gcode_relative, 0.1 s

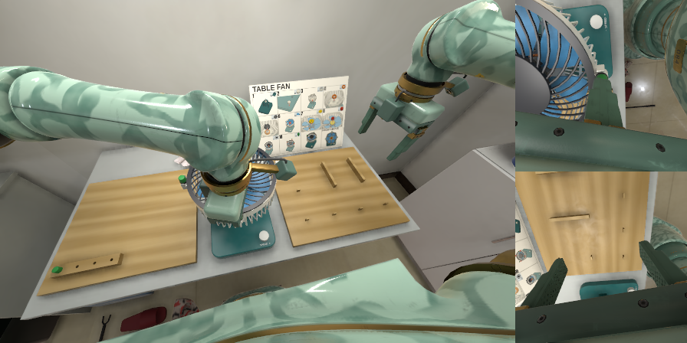R 385 -381 1072, 0 0 -100, -99 -11 0, 92. L 291 -8 1037, 0 0 -100, -93 36 0, 0. Base. Camera 137 -16 1367, 59 -14 -79, -22 -98 0

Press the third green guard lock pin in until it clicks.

T2 G91 G1 X0.0 Y0.0 Z4.0 A0.0 B0.0 C0.0 S0.3
